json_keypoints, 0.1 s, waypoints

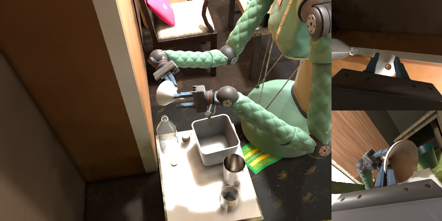R 707 249 821, -23 97 5, 88 23 -42, 6. L 701 345 824, 96 -23 -16, 11 -22 97, 42. Camera 754 1245 1866, 0 -64 -77, -99 12 -10
{"right": {"points": [735.4, 132.4, 815.4, 696.0, 245.9, 826.3, 718.5, 251.9, 815.6]}, "left": {"points": [586.2, 372.9, 842.6, 704.7, 338.7, 853.6, 698.1, 352.1, 793.8]}}

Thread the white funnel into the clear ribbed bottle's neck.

{"right": {"points": [735.2, 132.3, 816.7, 696.0, 245.9, 827.6, 719.1, 251.9, 816.7]}, "left": {"points": [581.4, 372.6, 844.2, 700.2, 339.2, 854.7, 693.3, 352.9, 794.9]}}
